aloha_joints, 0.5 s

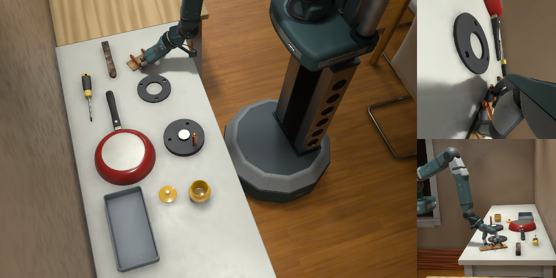R joints 21 56 117 -40 -47, 555 -206 7, 14 -52 -84, 97 25 0, 10, tips 17 29 107, 18 65 107, 6 43 74. Torso joints 755. Base. Camera 793 875 1293, -21 -46 -87, -92 39 2
[0.367, 0.977, 2.034, -0.707, -0.819, 0.10, 0.017, 0.029, 0.107, 0.018, 0.065, 0.107, 0.006, 0.043, 0.074, 0.755, 0.000, 0.000, 0.000]

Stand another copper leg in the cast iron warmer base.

[0.367, 0.977, 2.033, -0.706, -0.819, 0.06, 0.017, 0.030, 0.106, 0.018, 0.059, 0.108, 0.006, 0.043, 0.074, 0.755, 0.000, 0.000, 0.000]
